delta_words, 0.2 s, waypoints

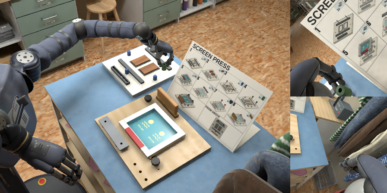R -236 734 425, 0 100 0, 99 0 -15, 96, tips 15 -12 123, 21 106 124, 4 106 125, -13 107 122, -28 104 102. L 90 922 1089, 0 100 0, -95 0 -32, 14, tips 15 -33 124, 23 -63 125, 6 -62 125, -10 -43 56, -22 -41 51. Base. Camera 1933, 0 72 69, 100 0 0

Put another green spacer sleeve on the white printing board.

R right 0t500500500 L right 8 down 6 away 52 tipaway 0 close 14t501492498i500504499m500504499r500500500l501500501 B500500500
